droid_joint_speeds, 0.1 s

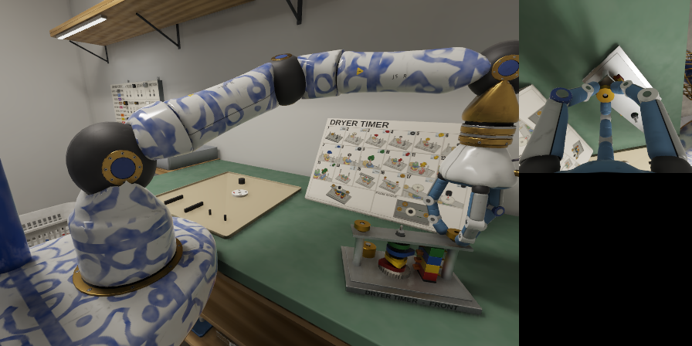R joints 15 67 -82 78 67 87 143, 387 -440 111, 1 0 -100, -61 80 -1, 23, tips 0 -18 147, 16 8 146, -19 11 147. Torso joints 528. Base. Camera -96 -367 320, 79 55 -29, 57 -82 0

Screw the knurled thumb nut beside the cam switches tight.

[0.00, -0.05, 0.04, 0.04, -0.05, -0.05, -0.31, 0.82, 0.000, -0.013, 0.006, 0.009, 0.011, 0.002, -0.010, 0.006, 0.002, 0.000, 0.000, 0.000, 0.00]
